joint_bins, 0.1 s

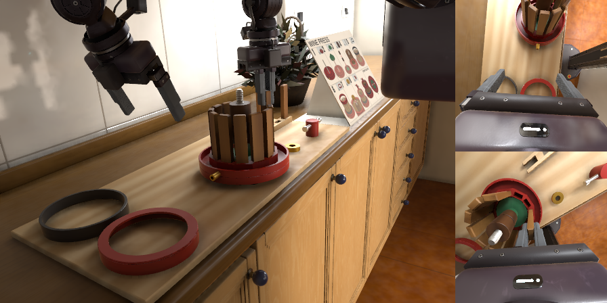R joints 121 28 -117 115 -68 19 24, 421 -94 170, 1 -1 -100, -49 -87 0, 11. L joints 129 59 -129 107 -57 35 -126, 477 208 217, 0 -46 -89, -100 -1 0, 110. Torso joints 818. Base. Camera 12 644 360, 55 -76 -35, -83 -56 -7

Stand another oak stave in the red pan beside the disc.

128 128 128 128 128 128 128 14 128 128 128 128 128 128 128 255 128 128 128 128
